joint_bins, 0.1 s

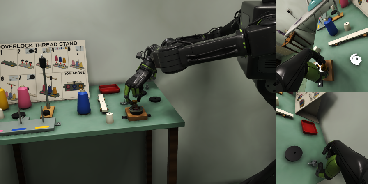R joints 34 62 -46 106 30 -62 59, 517 -358 852, 9 -2 -100, 96 -25 9, 17, tips 17 25 107, 18 70 108, 6 44 74, -10 40 66, -22 39 60. L joints 74 -4 -94 71 44 -101 121, 520 -36 858, 1 -1 -100, -70 -71 0, 27, tips 16 -26 125, 24 -66 125, 6 -69 125, -10 -43 56, -22 -42 51. Torso joints 428. Base. Camera 285 1137 1332, 17 -92 -34, -98 -18 -1

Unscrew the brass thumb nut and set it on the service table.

128 128 128 128 128 128 128 47 128 128 128 128 128 128 128 128 128 128 128 128 128 128 128 132 142 123 147 123 153 101 70 128 128 128 128 128 128 128 129 128 128 129 129 128 129 129 128 128 128 128
